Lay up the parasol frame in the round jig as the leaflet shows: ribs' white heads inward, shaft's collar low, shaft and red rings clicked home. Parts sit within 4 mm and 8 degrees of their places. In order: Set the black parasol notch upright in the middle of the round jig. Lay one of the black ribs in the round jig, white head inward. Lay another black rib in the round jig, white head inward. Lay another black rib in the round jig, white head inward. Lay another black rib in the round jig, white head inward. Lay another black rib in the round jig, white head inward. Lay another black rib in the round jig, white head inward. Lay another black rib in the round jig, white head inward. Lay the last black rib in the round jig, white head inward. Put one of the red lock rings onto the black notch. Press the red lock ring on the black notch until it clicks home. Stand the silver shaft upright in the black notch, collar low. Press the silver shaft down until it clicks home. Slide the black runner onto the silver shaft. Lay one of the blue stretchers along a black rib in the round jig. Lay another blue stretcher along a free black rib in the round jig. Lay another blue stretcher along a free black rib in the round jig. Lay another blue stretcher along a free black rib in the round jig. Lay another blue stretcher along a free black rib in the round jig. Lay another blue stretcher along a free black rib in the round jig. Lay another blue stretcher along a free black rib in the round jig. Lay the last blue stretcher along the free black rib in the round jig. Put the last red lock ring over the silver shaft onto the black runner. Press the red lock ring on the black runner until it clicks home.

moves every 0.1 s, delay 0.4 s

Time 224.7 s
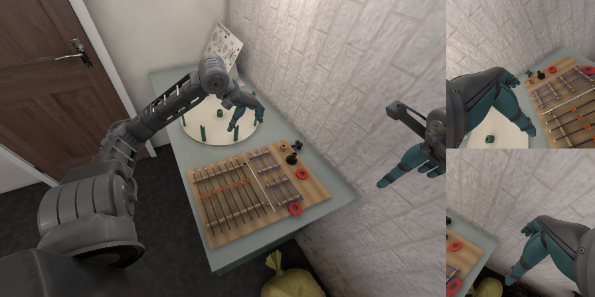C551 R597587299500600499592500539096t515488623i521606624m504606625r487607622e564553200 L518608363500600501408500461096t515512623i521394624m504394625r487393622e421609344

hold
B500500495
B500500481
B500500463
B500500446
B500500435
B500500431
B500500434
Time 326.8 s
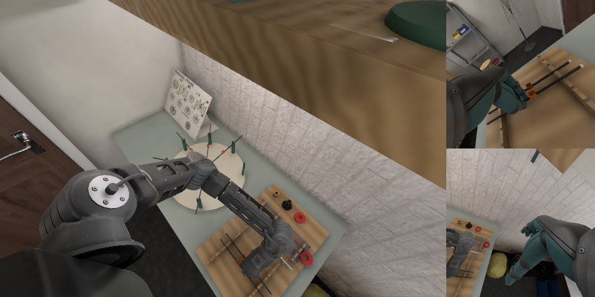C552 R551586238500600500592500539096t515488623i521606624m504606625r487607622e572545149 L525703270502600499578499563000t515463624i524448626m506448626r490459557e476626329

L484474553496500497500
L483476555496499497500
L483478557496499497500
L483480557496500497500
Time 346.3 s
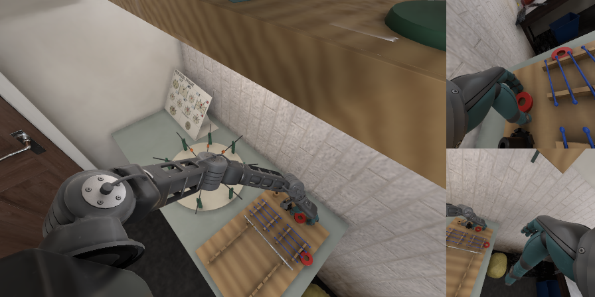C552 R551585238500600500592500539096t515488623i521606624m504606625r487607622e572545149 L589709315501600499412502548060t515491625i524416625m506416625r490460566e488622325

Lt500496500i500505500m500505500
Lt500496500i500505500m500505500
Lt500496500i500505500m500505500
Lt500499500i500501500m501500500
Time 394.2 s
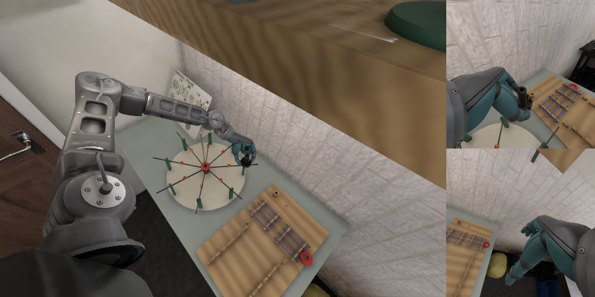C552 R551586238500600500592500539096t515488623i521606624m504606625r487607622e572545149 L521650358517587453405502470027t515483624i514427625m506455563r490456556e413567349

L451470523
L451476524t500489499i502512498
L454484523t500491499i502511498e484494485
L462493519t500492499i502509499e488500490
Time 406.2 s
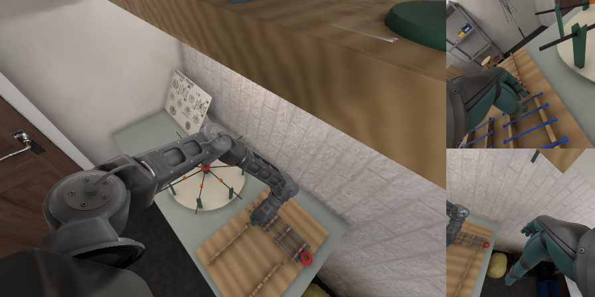C552 R551586238500600499592500539096t515488623i521606624m504606625r487607622e572545149 L539706312501600498574500567012t515467625i524440625m506441626r490460566e490605336

L500501501t500495498i499501499m500502498r500500499
Lr500500497
L500501500
Lr500500497
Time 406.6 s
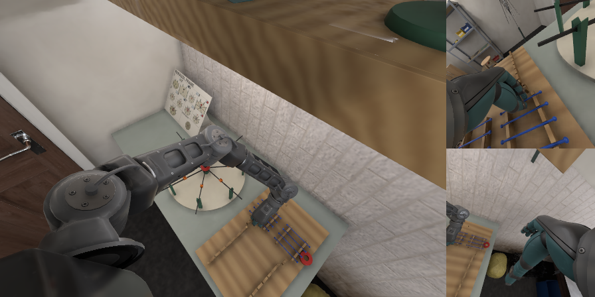C552 R551586238500600500592500539096t515488623i521606624m504606625r487607622e572545149 L539707312501600498574500567001t515463625i524447626m507446626r490460566e490605336

hold
hold
L500496500r500499498
L499491500
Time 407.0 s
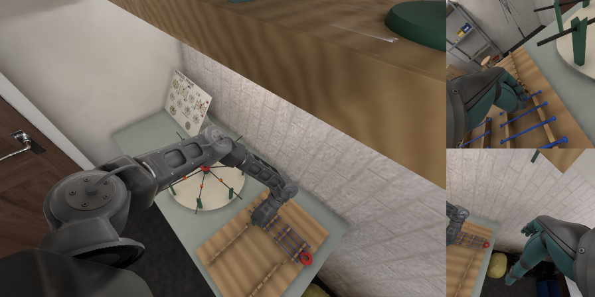C552 R551586238500600500592500539096t515488623i521606624m504606625r487607622e572545149 L539708312501600499574500567001t515462624i523446625m507446625r490460562e491605336

L499486501
L498482503500501499500
L495471509499503499500e491480515
L492461516498504499500
L488455525497506498500
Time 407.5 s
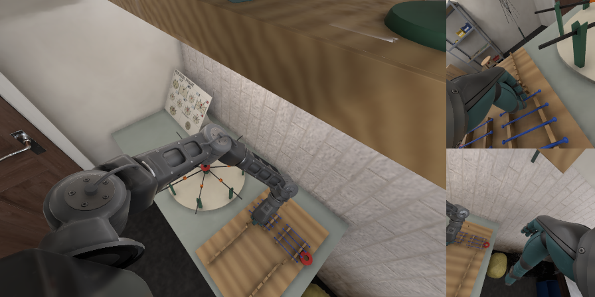C552 R551586238500600500592500539096t515488623i521606624m504606625r487607622e572545149 L538705312501600499574500567001t515462624i523446625m507446625r490459560e489603337

L483456533497509498500
L479462540496511498500
L477468546495512498500
L475476549495513497500
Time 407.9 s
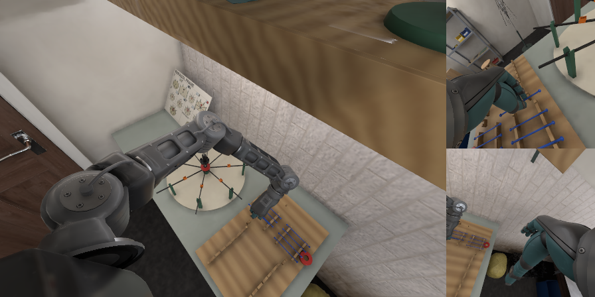C552 R551586238500600500592500539096t515488623i521606624m504606625r487607622e572545149 L536691318503600497578499563001t515462624i523446625m507446625r490459560e483594345

L474482552495513497500
L473488554495513498500
L472492554495513498500
L471496554495514498500
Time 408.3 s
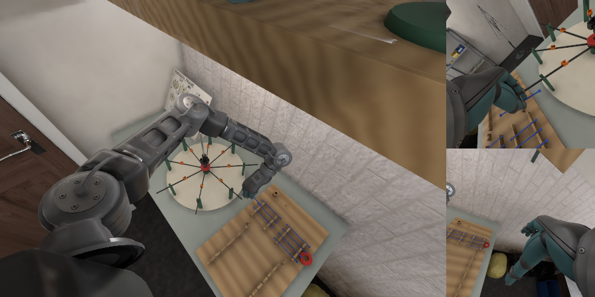C552 R551586238500600500592500539096t515488623i521606624m504606625r487607622e572545149 L527677336507599490587499549001t515462624i523446625m507446625r490459560e471586352

L470500554495514498500e489495503
L469503553494514499500
L469504552495514499500
L466507550495514499500
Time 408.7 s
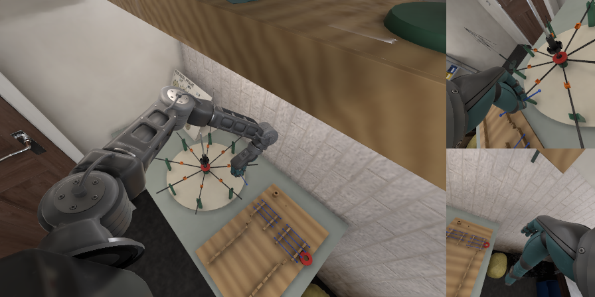C552 R551586238500600500592500539096t515488623i521606624m504606625r487607622e572545149 L516674358508598482595498532001t515462624i523446625m507446625r490459560e462584354

L464510549495513499500
L462513546494513500500
L461515541494513500500
L461516532496512500500
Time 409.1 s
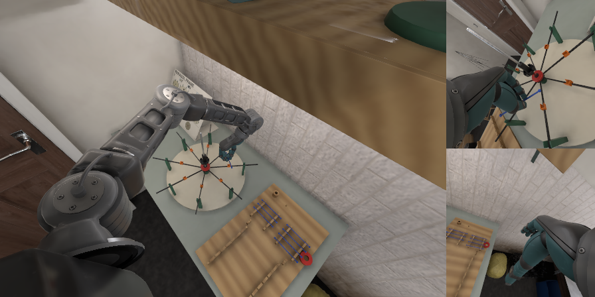C552 R551586238500600500592500539096t515488623i521606624m504606625r487607622e572545149 L504675379505596473599498513001t515462624i523446625m507446625r490459560e460584355

L463515523497509500500
L471511513498506500500
L482507506
L492504501
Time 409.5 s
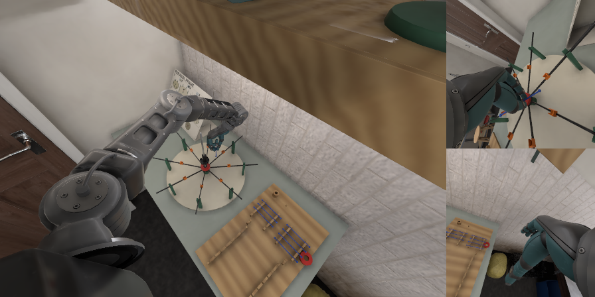C552 R551586238500600500592500539096t515488623i521606624m504606625r487607622e572545149 L488681395500594465600499496001t515462624i523446625m507446625r490459560e461589354

hold
L500500500
hold
hold
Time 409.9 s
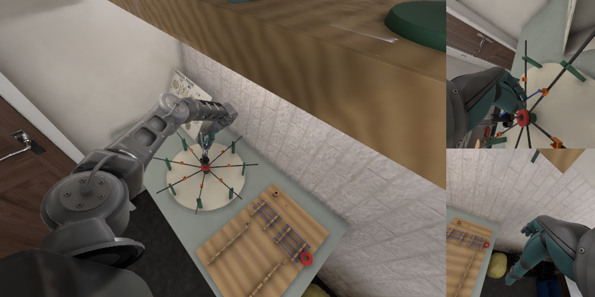C552 R551586238500600500592500539096t515488623i521606624m504606625r487607622e572545149 L479684399498593463600499491001t515462624i523446625m507446625r490459560e458590354

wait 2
L500501498502502499500
L500502497504503498500
L499503497
L500504498
L501506499501500500500
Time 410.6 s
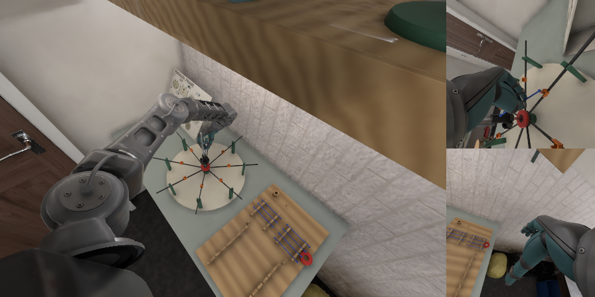C552 R551586238500600500592500539096t515488623i521606624m504606625r487607622e572545149 L479684398498593464599498490001t515462624i523446625m507446625r490459560e457589354

L500507499
L499507499502500500500
L500506499503500500500
L501505500504500500500
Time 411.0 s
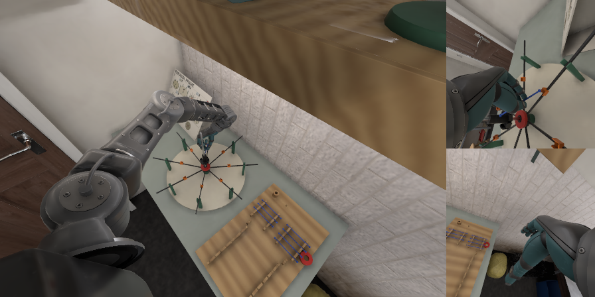C552 R551586238500600500592500539096t515488623i521606624m504606625r487607622e572545149 L480686398499594467599497488001t515462624i523446625m507446625r490459560e455588355

L500504500505500499500
L500503500504499499500
L500502500503499500500
L500501500502500500500
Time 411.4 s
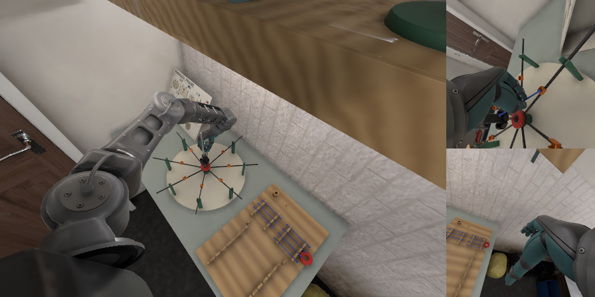C552 R551586238500600500592500539096t515488623i521606624m504606625r487607622e572545149 L479689397499596471599498488001t515462624i523446625m507446625r490459560e455589354

L500501500
hold
hold
hold
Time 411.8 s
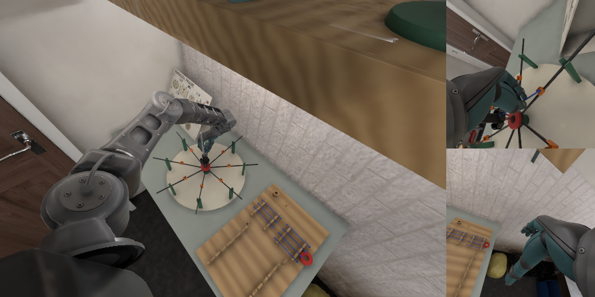C552 R551586238500600500592500539096t515488623i521606624m504606625r487607622e572545149 L480690398500597475599497489001t515462624i523446625m507446625r490459560e453588355

Lt500498499
Lt500499500i500501500m500501500
Lt500501500i500499500m500499500
Lt500503500i500496500m500496500
Lt500505500i500494500m500494500
Lt500509500i500491500m500490500r500501503
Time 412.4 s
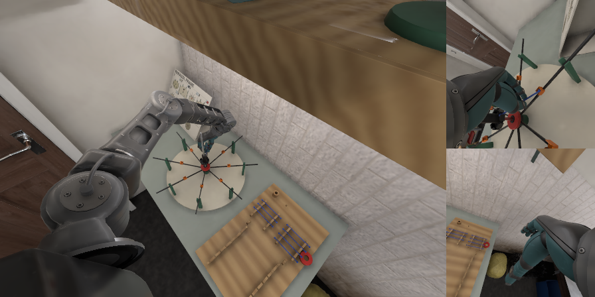C552 R551586238500600500592500539096t515488623i521606624m504606625r487607622e572545149 L479690398500597476599497488001t515462624i523446625m507446625r490459560e453588355

Lt500507500r500501504
Lt500504500r500501504
Lr500500503
hold
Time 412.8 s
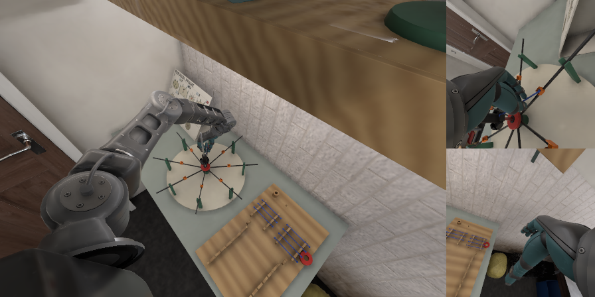C552 R551586238500600500592500539096t515488623i521606624m504606625r487607622e572545149 L479690398500597476599497488009t515466624i523441625m507442625r490459560e453588355

hold
hold
hold
L501496500
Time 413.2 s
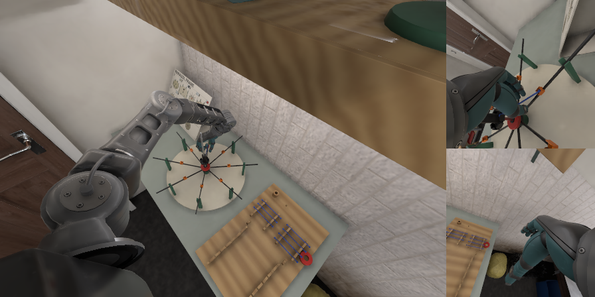C552 R551586238500600500592500539096t515488623i521606624m504606625r487607622e572545149 L479690398500597476599497488021t515471624i523436625m507435625r490460566e453588355

L502491500
L509483497500499500500
L518478492501497500500
L532479483502494500500e508489501
L541483474502491500500
L546490464502489500500
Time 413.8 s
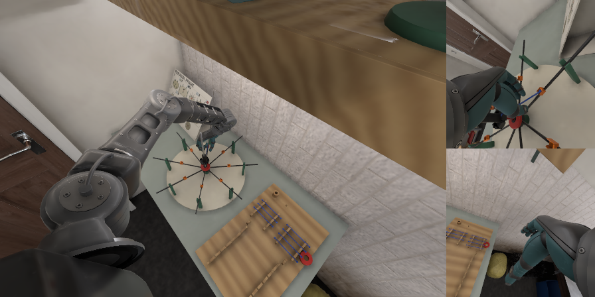C552 R551586238500600500592500539096t515488623i521606624m504606625r487607622e572545149 L480686398500597476599497489021t515471624i523435625m507435625r490460566e452587355

L544496457503488501500
L542501452503488501500
L541503450503489500500
L539506449503489500500
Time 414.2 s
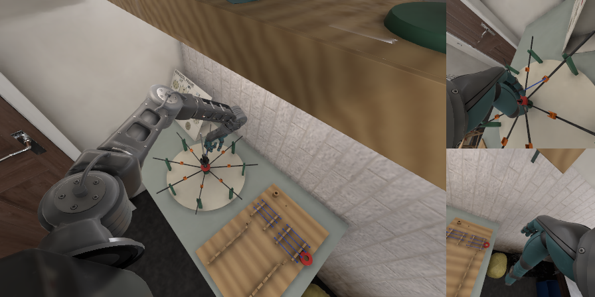C552 R551586238500600500592500539096t515488623i521606624m504606625r487607622e572545149 L495679388503598479600497500021t515471624i523436625m507435625r490460566e456584355

L537508448502489501500
L536509447502489501500e526506493
L536510446502489501500
L535510447503489501500
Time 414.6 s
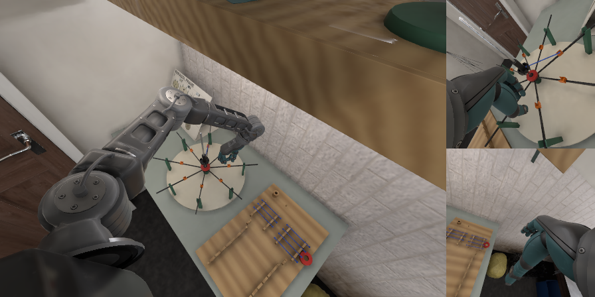C552 R551586238500600499592500539096t515488623i521606624m504606625r487607622e572545149 L512680368505599484599498516021t515471624i523436625m507435625r490460566e463586354

L533512446502489501500
L533513446502490500500
L533513446502490501500
L533513446503489501500
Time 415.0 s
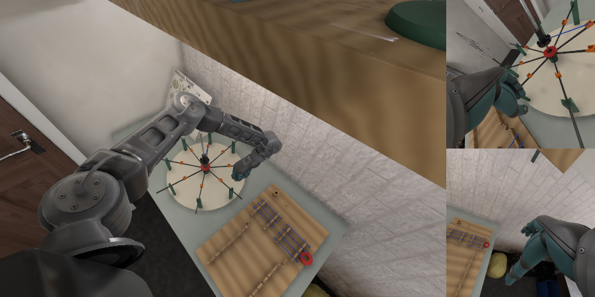C552 R551586238500600499592500539096t515488623i521606624m504606625r487607622e572545149 L526683347505599488595499531021t515471624i523436625m507435625r490460566e474588350

L532514446503489501500
L531516446502489501500
L531516445502490501500
L532517445502490502500
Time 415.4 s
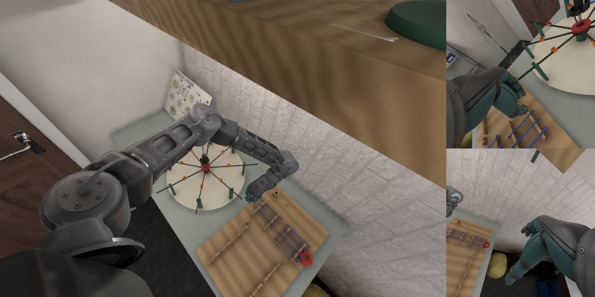C552 R551586238500600499592500539096t515488623i521606624m504606625r487607622e572545149 L539689325505600492590499545021t515471624i523436625m507435625r490460566e486594343

L531517447502489502500e532515462
L528518451502490501500
L525516458502492500500
L518514470501495500500
